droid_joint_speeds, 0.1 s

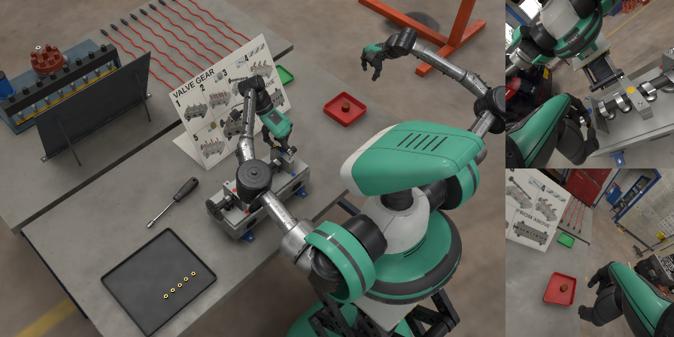R joints 110 87 -75 114 -103 86 -140, 472 -400 250, 0 0 -100, 97 -25 0, 23, tips 15 21 125, 15 73 125, 6 44 74, -10 40 66, -21 39 59. L joints 103 3 -88 47 125 -114 -115, 493 -7 155, 0 0 -100, 98 20 0, 3, tips 18 -33 107, 19 -58 107, 6 -45 63, -10 -42 56, -22 -42 51. Torso joints 227. Base. Camera -263 698 1404, 47 -38 -80, -65 -76 -2

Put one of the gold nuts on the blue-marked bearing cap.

[0.00, 0.01, 0.00, 0.01, 0.00, -0.01, 0.00, 0.76, 0.000, 0.000, 0.000, 0.000, 0.000, 0.000, 0.000, 0.000, 0.000, 0.000, 0.000, 0.000, 0.000, 0.000, 0.000, -0.10, 0.79, 0.19, 1.01, 0.07, 1.16, 1.77, 0.91, 0.000, 0.000, 0.000, 0.000, -0.016, 0.000, 0.000, 0.000, 0.000, 0.000, 0.000, 0.000, 0.000, 0.000, 0.000, 0.001, 0.000, 0.000, 0.00]
